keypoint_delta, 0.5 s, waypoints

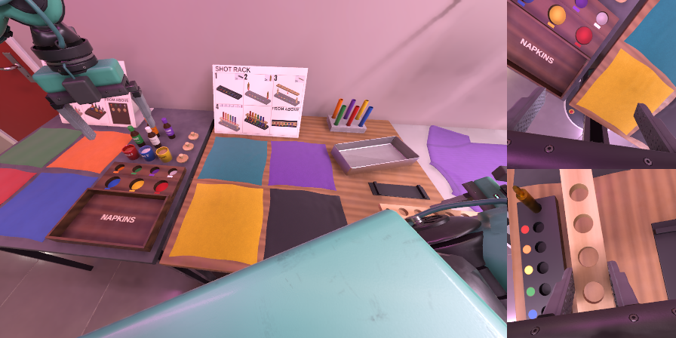R 514 436 195, -49 87 6, 10 -1 100, 39. L -291 226 307, 0 100 0, 94 0 35, 110. Base. Camera 1368, 0 77 64, 100 0 0

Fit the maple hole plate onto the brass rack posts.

R490502453500499510498499490 L500500500500500500500500501 B500500500
